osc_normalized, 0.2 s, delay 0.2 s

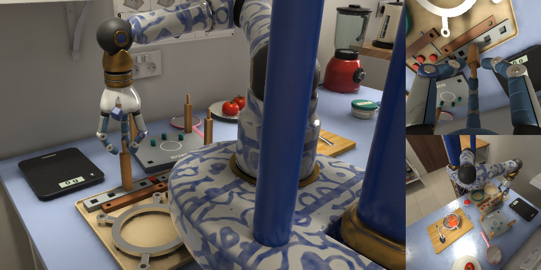R 405 113 141, 0 0 -100, 90 44 0, 30, tips 0 -23 147, 20 12 147, -20 12 146. Base. Camera -299 485 526, 69 -60 -42, -65 -76 1

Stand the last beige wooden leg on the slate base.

[0.000, 0.000, 0.000, 0.000, 0.000, 0.000, 0.71, 0.000, 0.028, 0.000, -0.020, -0.014, 0.000, 0.019, -0.009, 0.000, 0.000, 0.000, 0.000]
